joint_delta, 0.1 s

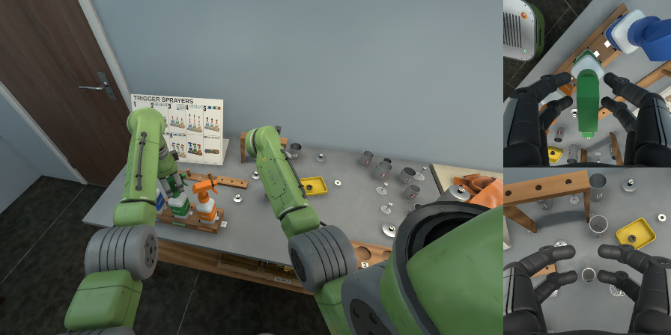R joints 4 -16 94 22 132 87 -74, 620 -326 200, 42 -40 -82, -69 -72 0, 25, tips 18 -21 131, 18 20 131, -18 21 131, -18 -21 131. L joints -16 38 31 39 53 -139 -99, 637 42 204, 0 0 -100, 98 21 0, 41, tips 19 28 147, 18 -28 146, -18 -28 146, -18 28 146. Torso joints 765. Base. Head -22 48. Camera 108 -30 810, 62 -25 -74, -37 -93 0

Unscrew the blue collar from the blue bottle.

Ri500500500m500501500r500500500 L500515571448554429567499t500500500i500500500m500500500r500500500 B500500500
